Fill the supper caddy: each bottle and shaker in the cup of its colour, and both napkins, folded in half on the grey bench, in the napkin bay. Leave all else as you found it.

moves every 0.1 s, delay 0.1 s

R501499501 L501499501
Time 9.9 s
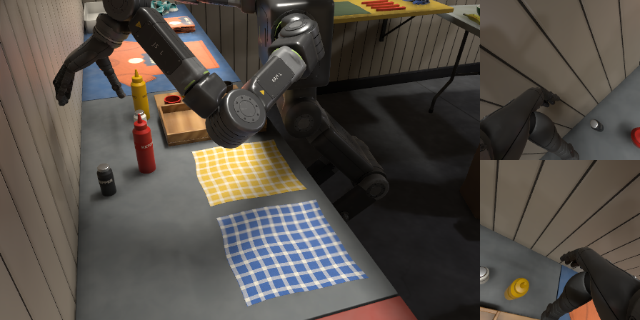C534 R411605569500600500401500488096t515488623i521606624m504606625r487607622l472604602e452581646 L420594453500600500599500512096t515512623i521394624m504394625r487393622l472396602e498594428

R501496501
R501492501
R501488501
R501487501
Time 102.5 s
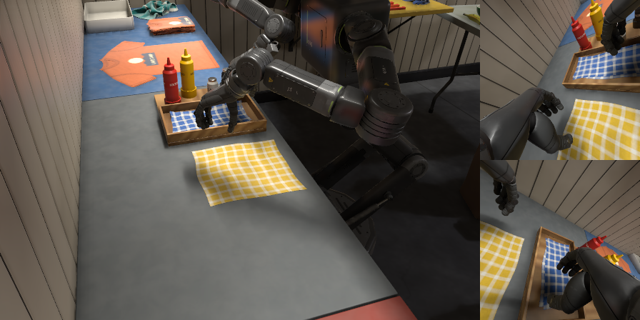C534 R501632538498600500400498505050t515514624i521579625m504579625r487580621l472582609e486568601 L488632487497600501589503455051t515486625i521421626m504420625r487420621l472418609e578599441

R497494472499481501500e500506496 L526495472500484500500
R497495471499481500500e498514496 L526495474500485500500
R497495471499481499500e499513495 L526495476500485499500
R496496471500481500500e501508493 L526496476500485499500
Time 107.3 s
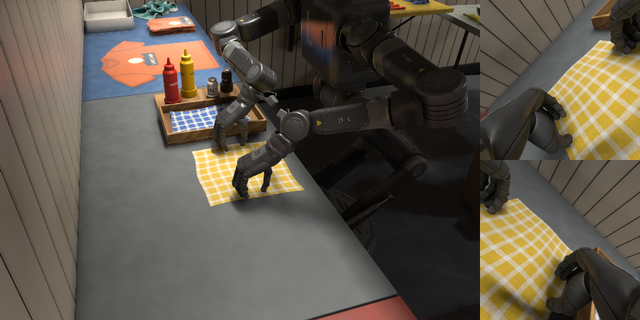C534 R493663511500600500410499456039t515508625i521563625m504562625r487561621l472561609e488610597 L508663459499600500600501509032t515486624i521441626m504438626r487439622l472438609e604589441

R497501500i500496500m500495500r500495500l500495500 L498501501i500508499m500506500r500505500l500505500
R497501500i500496500m500495500r500495500l500495500 L498501501i500509498m500506499r500505500l500505500
R497501500i500496500m500495500r500495500l500495500 L497501501i499508498m500506500r500505500l500505500
R497501500i500496500m500495500r500495500l500495500 L498500501m500506500r500505500l500505500
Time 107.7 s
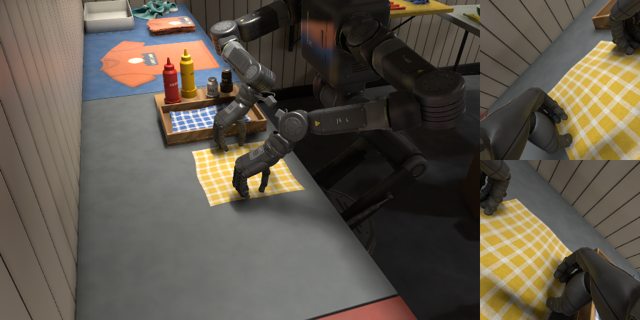C534 R492663510499600499410499456033t515509625i521558625m504557625r487554622l472555609e488610596 L506663458499600500600501509024t515486624i522448626m504445626r487445622l472445609e603590441

R497501500i500496500m500495500r500495500l501495500 L498500501m500506500r500505500l500505500
R497501500i500496500m500495500r500496500 L498500501t501492500m500501499r500505500
R497501500i500495500m500494500 L498501500t501486499i500503499m501502499
Ri500495500 L498500500t500491500i500501500m500503500
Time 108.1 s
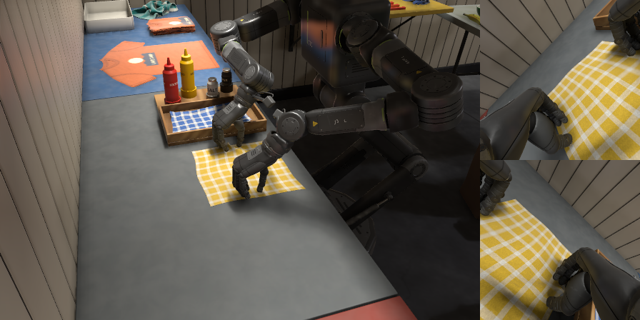C534 R491663509499600499410499456027t515510625i521553625m504551625r487548622l473549609e488610596 L505663458499600500600501509018t515484624i521453625m504450626r487452622l472451609e602591441

R498501500i500495499 L497500500t500489499m500502500
R498501500t500514499i500498499m500498499 L497500501t501487498i500502499m500504499
R498501500t501519499i499497499m500497499 L497500501t501484497i500504498m501504498
R497501500t501522497i499496498m500497498 L496500500
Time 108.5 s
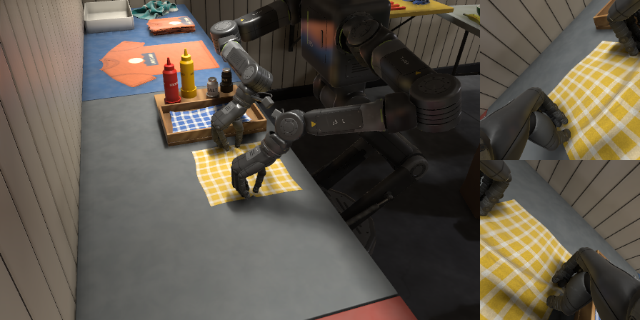C534 R490663509499600500410499456020t515512625i521547624m504547625r487547622l473549609e488609596 L505663458499600500600501509006t515475624i521456623m504453625r487453622l472451609e601591441

R496501500t501520498i500497499 Lm500502499
Rt501515498i500497499 L498499500
Lm500501500
Rt501509498 Lt501492498
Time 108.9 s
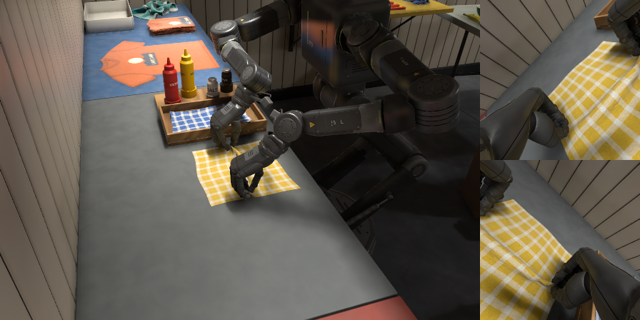C534 R490663509500600500410499456000t515529624i521544623m504544624r487547622l473549609e488609596 L504663458499600500600501509000t515469623i521459622m504456624r487453622l472451609e600592441

hold
hold
Rt501509498
hold
L499500501
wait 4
R499494501t501513497i499496498m501498500 L500493501t501489497i499501499m500502499
R500487501 L501486501500501501500t501488497
R502478502499499501500t501513496 L502478501t501488497i500502499
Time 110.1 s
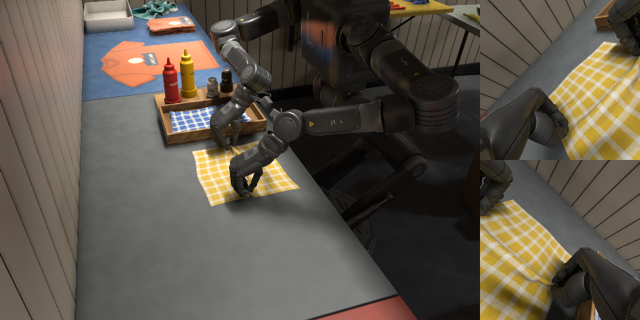C534 R489662509499600500410499457000t515530624i520545624m504545624r487547622l473549609e488609596 L503662458499600500600501509000t515467623i520459622m504456624r487453622l472451609e600592441

R504474502499498501500m500498499 L504474502500502501500i500502499
R504475503500497501500i500493497 L504476503500502501500t502488497
R503480502500498501500 L503480502500502501500
R502488501t501511497 L501488501
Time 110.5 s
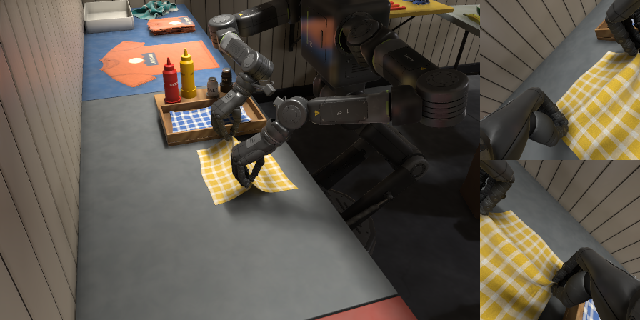C534 R490653509498600499411498454000t515532623i521546624m504544624r487547622l473549609e486604597 L504653459497600500600503507000t515467623i520458622m504456624r487453622l472451609e604588441

Ri499493497
L500499501
Rt501511497
hold
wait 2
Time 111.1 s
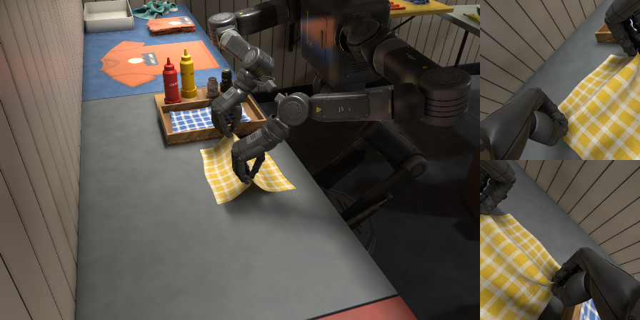C534 R491652509498600499411497454000t515532624i521546624m504544625r487547622l473549609e486603596 L505652459497600500600503506000t515466624i520458622m504456624r487453622l472451609e605588441

L501499502
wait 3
R500505502 L502503502500498499500t502491497i500499500m500499500r500497500l500498500
R500512502e502510500 L503507504500496499500t501501500i501485505m499486502r500489501l498489502
R500517501e503513500 L504510506500495499500t500513501i502473504m500475502r499479501l499477501
R500518501 L504510505500496499500t500517501i501471502m500474502r500478500l500476500
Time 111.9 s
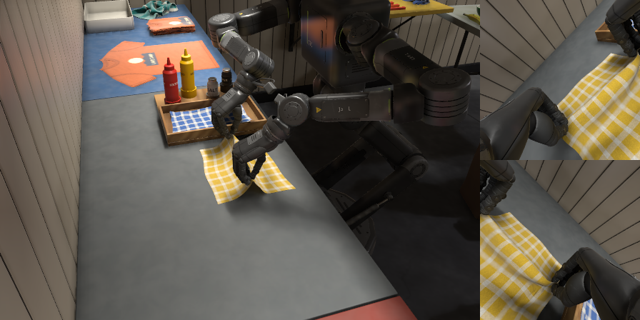C534 R491654509498600499411498454000t515532624i521546624m504544625r487547622l473549609e486604597 L505653459498600500600502509000t515466623i520455624m504452625r487450622l471448610e604588441

R501517501 L503506503500497499500m501485499l502484499
R501515501 L502502502i499489499m500490499r501491499l502492499
R500509501 Lm500495499r501493500l501495499
hold
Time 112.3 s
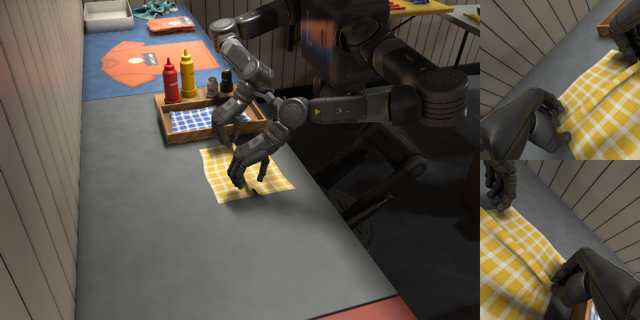C534 R491661509498600499411498454000t515532624i521546624m504544624r487547622l473549609e487608597 L506656460499600500599501513040t515482624i521426626m504427625r487428622l472424610e604588441

hold
R501501500
hold
hold
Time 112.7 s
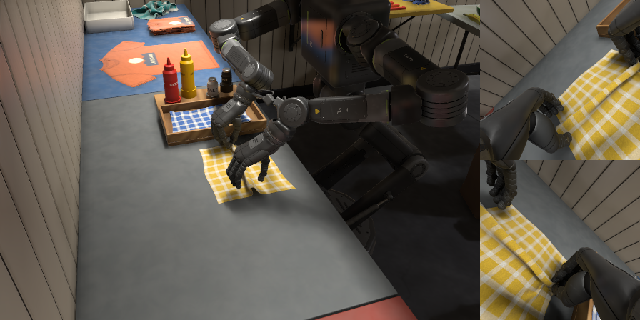C534 R490662509498600499411497454000t514533623i521546624m504545625r487547622l473549609e487608597 L506656460499600500599501513044t515483624i521424626m504424625r488423622l472421609e604588441

R501501501
hold
L501499501
L504502501
L507506502
L508510502
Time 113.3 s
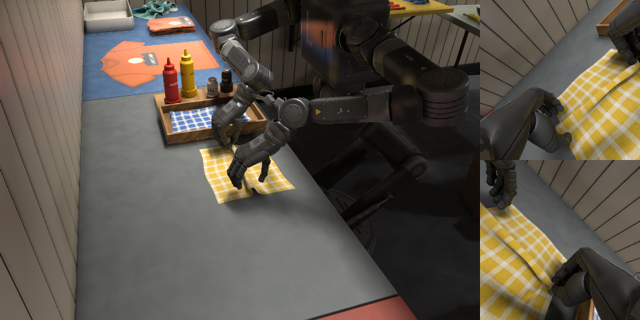C534 R490662509498600499411498454000t514533623i521546624m504545625r487547622l473549609e487609597 L507657460499600500599501513044t515483624i521424626m504424625r488423622l472421609e604588441

L507511502
L506511502
L504510502
L502506502
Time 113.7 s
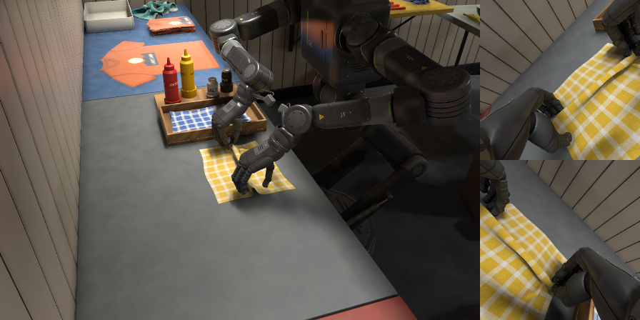C534 R490662509498600499411497454000t514533623i521546624m504545625r487547622l473549609e488609597 L510662461499600500599501513044t515483624i521424626m504424625r488423622l472421609e605588442

hold
hold
Lt500496500i500504500m500503500r500503500l500503500
Lt500494500i500506500m500505500r500506500l500505500
Lt500494500i500507500m500505500l500505500
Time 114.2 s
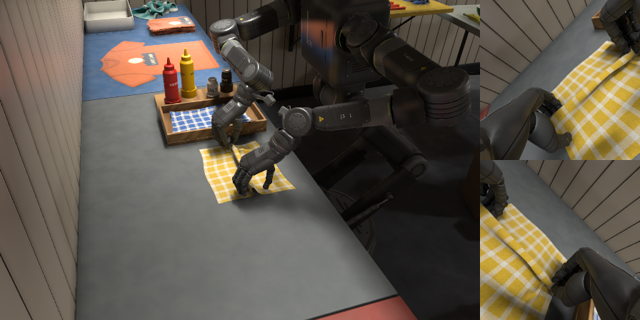C534 R490662509498600499411497454000t514533623i521546624m504545625r487547622l473549609e487609597 L510663461499600500599501513043t515482624i521425626m504424625r488423622l472421609e605588441

Lt500495500i500507500m500505500r500506500l500505500
Lt500496500i500507500m500505500r500506500l500505500
Lt500496500i500507499m500505500r500506500l500505500
Lt500496500i500507499m500505500r500506500l500505500
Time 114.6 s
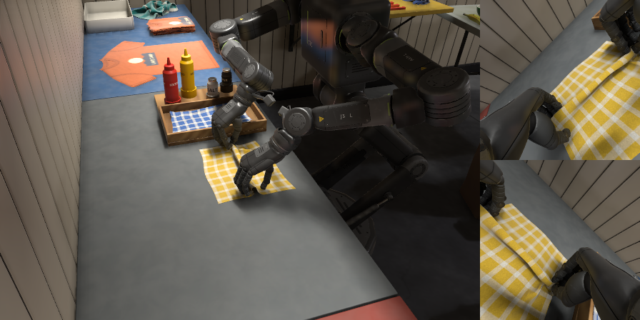C534 R490662509498600499411497454000t514533623i521546624m504545625r487547622l473549609e487609597 L510663461499600500599501513028t515475624i521434626m504431625r488431622l472428609e605588441

Lt500496500i500506500m500505500r500506500l500505500
Lt500496500m500505500r500506500l500505500
Lt500496500i500505500m500505500r500506499l500505500
Lt500495500i500506500m500505500r500506499l500505500
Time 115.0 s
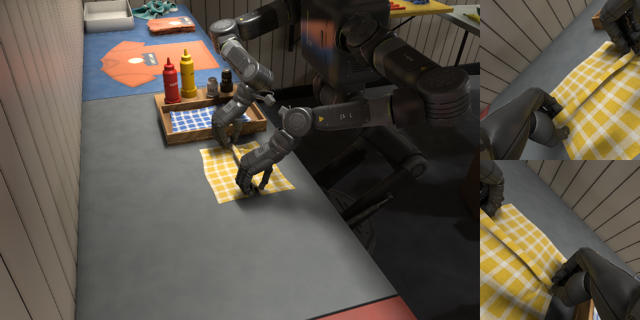C534 R490662509498600499411497454000t514533623i521546624m504545625r487547622l473549609e487609597 L510663461499600500599501513017t515471624i521441626m504437625r488439622l472435609e605588441

Lt500495500i500506500m500505500r500506500l501505500
Lt500495500i500506500m500505500l501505500
Lt500495500i500506499m500505500r500505500l500505500
Lt500495500i500506499m500505500r500505500l500505500
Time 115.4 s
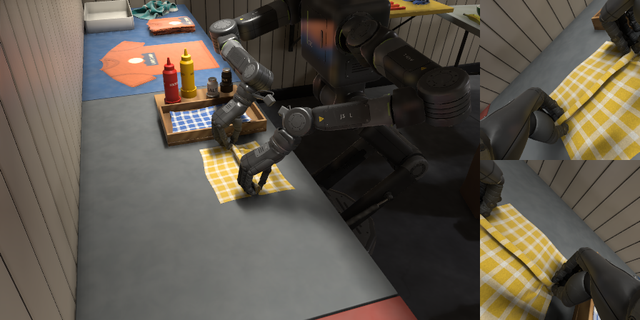C534 R490662509498600499411497454000t514533623i521546624m504545625r487547622l473549609e487609597 L510663461499600500599501513005t515465625i521448626m504444625r488446622l473441609e605588441

Lt500494500m500505500r500505500l500505500
Lt500493500m500505500r500504500l500505500
Lt500491499m500506500l500505500
Lt501491498m500502499l500504500
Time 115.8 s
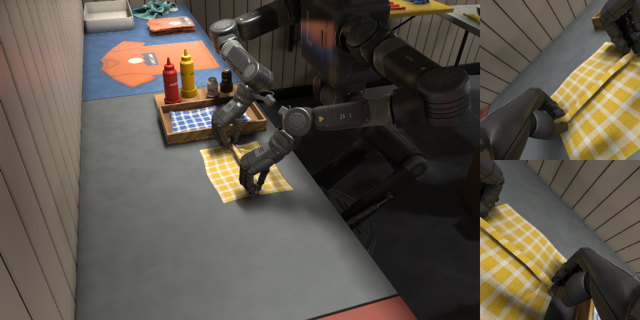C534 R490662509498600499411497454000t514533623i521546624m504545625r487547622l473549609e487609597 L510663461499600500599501513000t514463626i521449626m504449626r488452622l472447609e605588441

Lt502486495i499507497m500504497
Lt502484495i499509497m501505497
Lt502484495
hold
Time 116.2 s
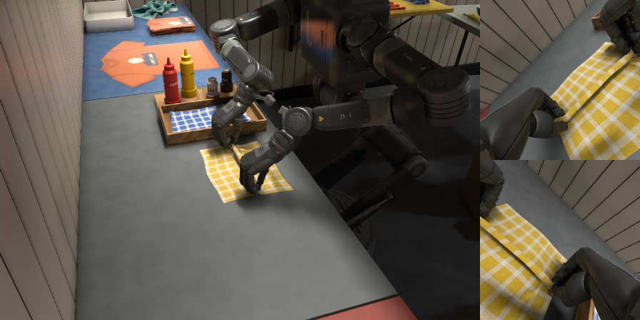C534 R490662509498600499411497454000t514533623i521546624m504545625r487547622l473549609e488609597 L510663461499600500599501513000t514462626i521449626m504449626r488453622l472451609e605588441

hold
R501494502500498500500 L501493501t502482494i499510496
R502488502500496500500 L502487502499499501500t502480493i499511496m500506497
R503480502500495500500 L503479502499498501500
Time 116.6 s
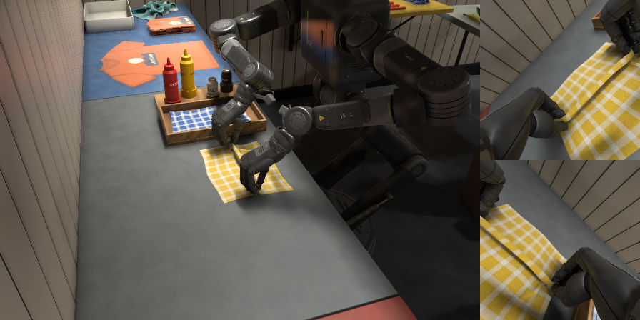C534 R491661509498600499412498452000t514533623i521546624m504545625r487547622l473549609e487608597 L510661461499600500599501513000t515462626i522449626m505449626r488453622l472451609e605588442

R504477502499494500500 L504476502500497501500
R503478502500494500500 L503476501500498501500t502480493
R503483502500495500500 L503482502500498501500
R501490501 L501489501
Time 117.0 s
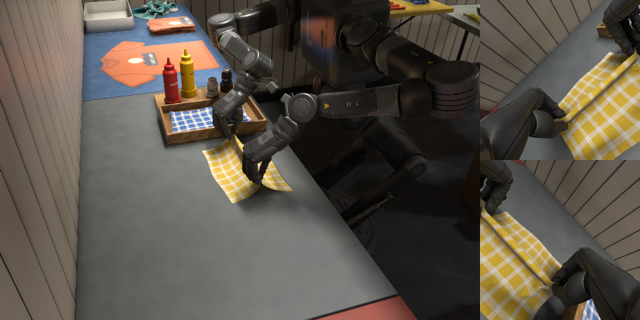C534 R492653510498600499416498446000t514533623i521546624m504545625r487547622l473549609e485604599 L511653461498600499599502516000t515462626i523450626m504449626r488453622l472451609e608584442

hold
R500499501 L500498501
hold
hold
hold
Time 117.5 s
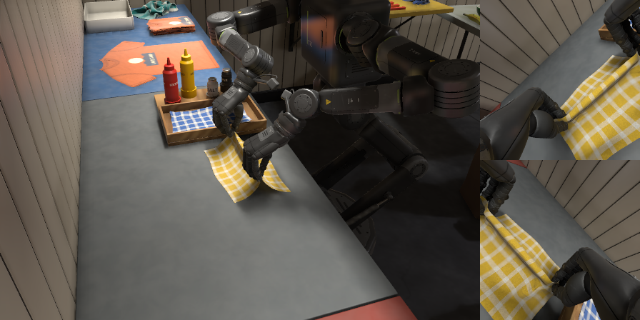C534 R492652510498600499417497445000t514533623i521546624m504545625r487547622l473549609e485602599 L511651461497600500598503517000t515462626i523450626m504449626r488453622l472451609e609584443

R503490501500501500500 L502490500500501500500
R507480500500502500500 L503480498500503500500
R512466500500503500500 L505467496500504500500e514493505
R516458501500505500500e502470487 L509459497500505500500
R522456503500504500500e503462486 L515456499500504500500
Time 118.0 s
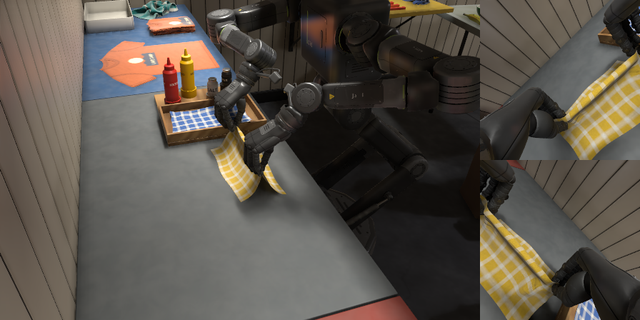C534 R494645509498600499415497447000t514533623i521546624m504545625r487547622l473549609e485599597 L512645460497600500599503514000t515462626i523450626m504449626r488453622l472451609e612582444

R525460505500503500500e504455489 L520459502500503500500
R524470507e504461493 L520469505
R515480506500501500500e504474495 L514480505500501500500
R496499500 L496499500
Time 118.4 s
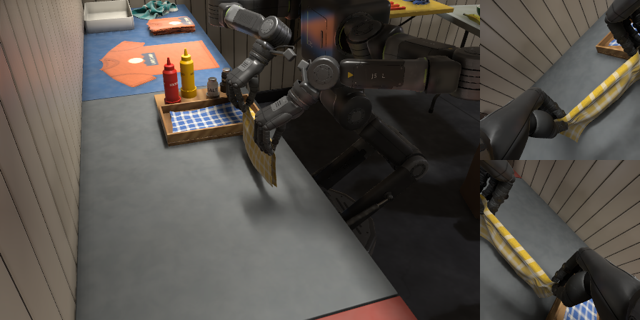C534 R503630511498600499413497450000t514533623i521546624m504545625r487547622l473549609e486583594 L519630460497600500599503510000t515462626i523450626m504449626r488453622l472451609e621577448

R477515494 L477515494
R464526490 L465526490
R462528490 L462528489
R463527490 L463526489
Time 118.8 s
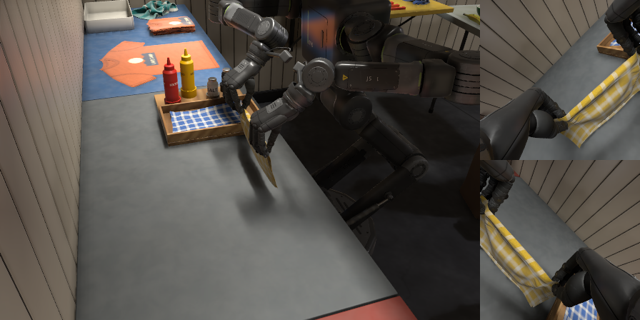C534 R496635508498600499413498451000t514533623i521546624m504545625r487547622l473549609e486585595 L512635458497600500600503509000t515462626i523450626m504449626r488453622l472451609e611582443

R465525491 L465525490
R465525490e501521498 L466525490
R464526490e503530497 L466525490
R464527490e504529496 L465525490
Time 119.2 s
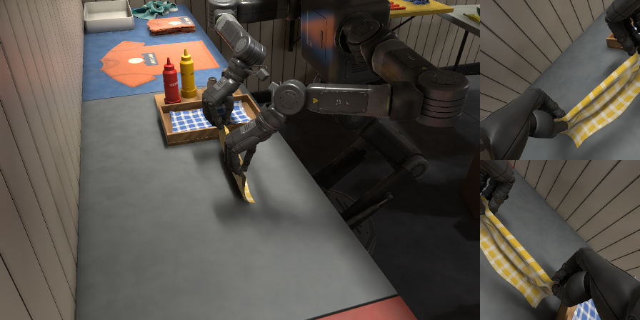C534 R483644504498600499413498451000t514533623i522546624m504545625r487547622l473549609e485590595 L499644454498600500600502509000t515462626i523450626m504449626r488453622l472451609e601590441

R464526491e505522494 L465525490
R466526491 L466525491499500500500
R468525491 L469524491
R478525494 L479523494
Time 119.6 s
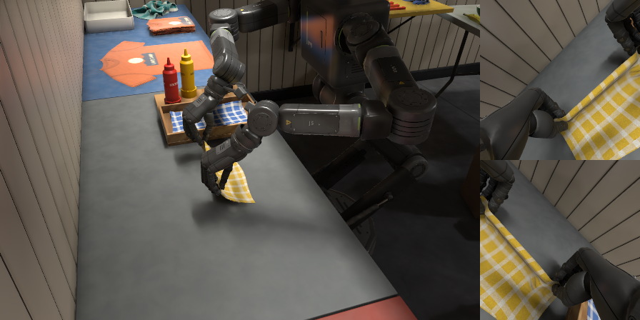C534 R469654500498600499413498451000t514533623i522546624m504545625r487547622l473549609e487599593 L485655450498600500600502509000t515462626i523450626m504449626r488453622l472451609e587599440

R489521498 L490521497
R498513500 L498512500
hold
hold
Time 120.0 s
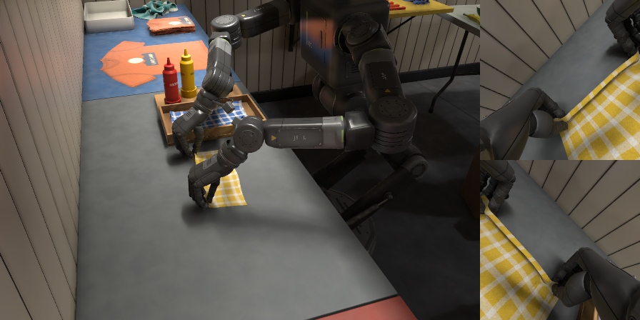C534 R463663498498600499413498451000t514533623i522546624m504545625r487547622l473549609e489603590 L479663448498600500600502509000t515462626i523449626m504448627r488453622l472451609e581604441

R500500501
hold
hold
Ri499494497m500498499
Rt501504498i499501500m500506500r500506501l498507501 Lt501489496i498503499m500500498r499493501l498494501
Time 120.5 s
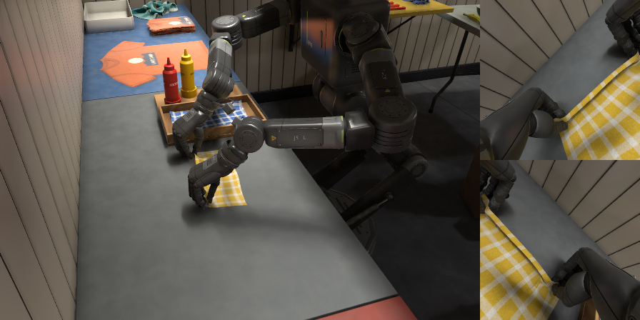C534 R463663498498600499413498451000t514533623i522546624m504545625r487547622l473549609e489603590 L479663448497600500600503510000t515462626i523449626m504449627r488453622l472451609e581604441

Rt501494500i500516502m499521503r499516501l497517502 Lt501506498i499489501m500491498r498479502l498485501
Rt500487501i501523502m500529503r499526502l499522501 Lt500519499i499478500m500480499r500479500l500476500
Rt500485502i500522501m500520500r500519500l501517499 Lt500521500i499477499r501481499
Rt500486501i499515499m501513499r501508498 Lt500518500i500481497m500487500l501490499
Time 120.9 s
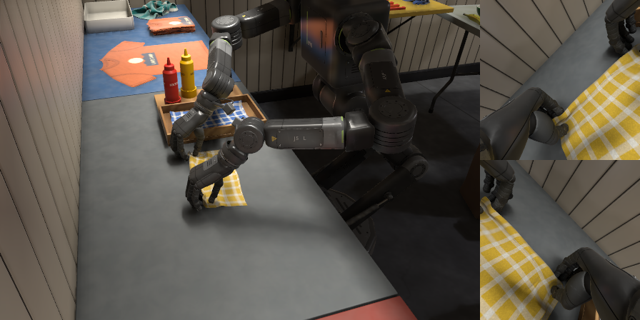C534 R463663498498600499413498451023t515526623i522563626m504566626r486568624l471568611e489603590 L479663448498600500600502510020t515471624i521438627m504435625r487433623l471432610e581604441

Rt500490501m500508498r501504498l501507499 Lt500512499i500491498m500494500r500494499l501494499
Rt500491501m500504500 Li500499500
Rm500501500
hold
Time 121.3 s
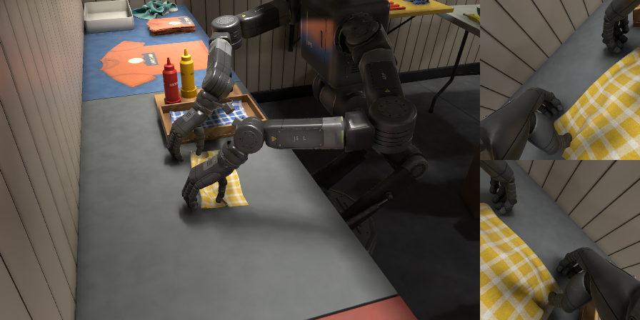C534 R463663498498600499413498451043t515517624i521574625m504576625r487574621l472576609e489603590 L479663448498600500600502509045t515485624i521425625m504426626r487425621l472424609e581604441

R501499502t500497500 Lt501500500
R501497502t500498500m500499500 L500495501t501499501
R501493501t500499500 L500491501t501498501
R501488501t500501500 L500487501t500497501e501493499
R501485501t500504500 L501485501t500496500
